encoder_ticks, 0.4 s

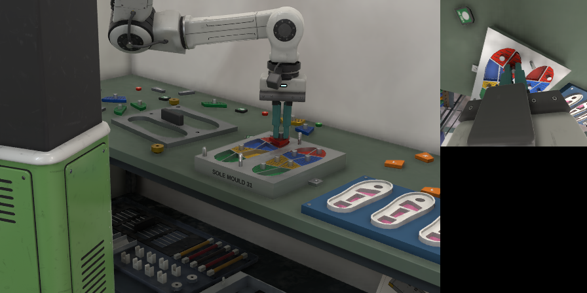R joints -47 40 112 117 -37 -98 -91, 547 -189 59, 0 0 -100, 24 -97 0, 10. Torso joints 467. Base. Camera -858 -569 531, 89 33 -33, 35 -94 1
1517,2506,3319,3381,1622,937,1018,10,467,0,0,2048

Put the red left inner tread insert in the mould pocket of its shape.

1519,2505,3319,3378,1624,937,1019,0,467,0,0,2048
